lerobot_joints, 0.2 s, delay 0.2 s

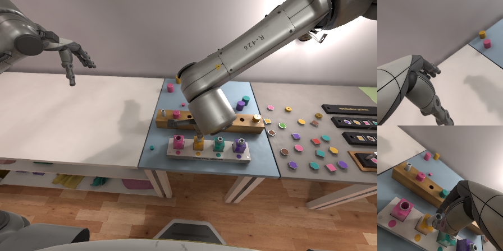R joints 115 35 -101 127 -115 73 -58, 451 -8 119, 0 0 -100, 100 0 0, 4, tips 16 35 134, 17 63 135, 7 49 68, -11 46 60. L joints 35 78 -14 118 68 -82 41, 608 441 235, 0 0 -100, -100 0 0, 104, tips 9 10 133, 25 -112 135, 6 -113 135, -11 -113 131. Torso joints 624. Base. Camera 131 8 538, 64 5 -77, 7 -100 0
{"right_j1.pos": 114.5, "right_j2.pos": 35.1, "right_j3.pos": -101.1, "right_j4.pos": 126.9, "right_j5.pos": -114.8, "right_j6.pos": 73.1, "right_j7.pos": -57.7, "right_grip.pos": 4, "right_thumb_x.pos": 16.0, "right_thumb_y.pos": 34.9, "right_thumb_z.pos": 134.0, "right_index_x.pos": 17.1, "right_index_y.pos": 62.6, "right_index_z.pos": 135.4, "right_middle_x.pos": 7.2, "right_middle_y.pos": 48.6, "right_middle_z.pos": 68.0, "right_ring_x.pos": -10.7, "right_ring_y.pos": 46.4, "right_ring_z.pos": 59.9, "left_j1.pos": 34.7, "left_j2.pos": 78.2, "left_j3.pos": -13.9, "left_j4.pos": 118.2, "left_j5.pos": 68.1, "left_j6.pos": -82.5, "left_j7.pos": 40.8, "left_grip.pos": 100, "left_thumb_x.pos": 8.8, "left_thumb_y.pos": 9.9, "left_thumb_z.pos": 133.1, "left_index_x.pos": 24.9, "left_index_y.pos": -112.5, "left_index_z.pos": 134.8, "left_middle_x.pos": 6.5, "left_middle_y.pos": -112.6, "left_middle_z.pos": 135.3, "left_ring_x.pos": -11.4, "left_ring_y.pos": -113.2, "left_ring_z.pos": 131.3, "t1.pos": 624.2, "forward.pos": 0.0, "left.pos": 0.0, "turn_left.pos": 0.0}

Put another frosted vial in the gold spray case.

{"right_j1.pos": 111.3, "right_j2.pos": 32.6, "right_j3.pos": -102.7, "right_j4.pos": 126.6, "right_j5.pos": -119.2, "right_j6.pos": 74.0, "right_j7.pos": -54.7, "right_grip.pos": 0, "right_thumb_x.pos": 16.7, "right_thumb_y.pos": 46.3, "right_thumb_z.pos": 130.4, "right_index_x.pos": 19.0, "right_index_y.pos": 51.8, "right_index_z.pos": 131.5, "right_middle_x.pos": 7.1, "right_middle_y.pos": 48.6, "right_middle_z.pos": 68.0, "right_ring_x.pos": -10.7, "right_ring_y.pos": 46.4, "right_ring_z.pos": 59.9, "left_j1.pos": 34.6, "left_j2.pos": 78.2, "left_j3.pos": -13.8, "left_j4.pos": 118.3, "left_j5.pos": 68.1, "left_j6.pos": -82.5, "left_j7.pos": 40.8, "left_grip.pos": 100, "left_thumb_x.pos": 8.8, "left_thumb_y.pos": 9.9, "left_thumb_z.pos": 133.1, "left_index_x.pos": 24.9, "left_index_y.pos": -112.5, "left_index_z.pos": 134.8, "left_middle_x.pos": 6.5, "left_middle_y.pos": -112.6, "left_middle_z.pos": 135.3, "left_ring_x.pos": -11.4, "left_ring_y.pos": -113.2, "left_ring_z.pos": 131.3, "t1.pos": 624.1, "forward.pos": -0.1, "left.pos": 0.0, "turn_left.pos": 0.0}
